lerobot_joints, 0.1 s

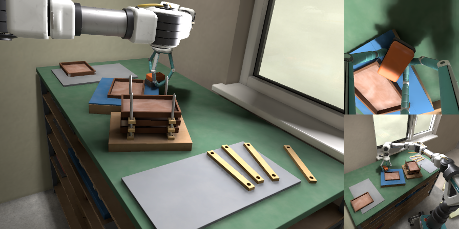R joints 82 72 -78 64 -88 86 -42, 566 -549 857, 4 10 -99, -82 -56 -9, 36, tips 0 -42 199, 5 15 194, -4 15 194. Torso joints 298. Base. Camera -605 -573 1290, 90 -4 -44, -1 -100 8
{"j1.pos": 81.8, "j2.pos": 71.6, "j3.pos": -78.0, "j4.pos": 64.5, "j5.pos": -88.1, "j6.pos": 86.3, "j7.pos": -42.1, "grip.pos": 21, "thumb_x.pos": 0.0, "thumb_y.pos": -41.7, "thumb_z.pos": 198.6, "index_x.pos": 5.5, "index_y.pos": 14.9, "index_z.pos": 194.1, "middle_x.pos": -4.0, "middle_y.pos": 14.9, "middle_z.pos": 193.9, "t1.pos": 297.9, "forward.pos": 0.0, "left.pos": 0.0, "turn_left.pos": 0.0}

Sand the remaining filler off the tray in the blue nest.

{"j1.pos": 81.4, "j2.pos": 71.7, "j3.pos": -77.6, "j4.pos": 62.3, "j5.pos": -87.9, "j6.pos": 86.6, "j7.pos": -44.6, "grip.pos": 12, "thumb_x.pos": 0.0, "thumb_y.pos": -8.6, "thumb_z.pos": 190.8, "index_x.pos": -8.2, "index_y.pos": -4.9, "index_z.pos": 186.0, "middle_x.pos": 8.9, "middle_y.pos": -4.9, "middle_z.pos": 185.8, "t1.pos": 298.0, "forward.pos": 0.4, "left.pos": -0.1, "turn_left.pos": 0.1}
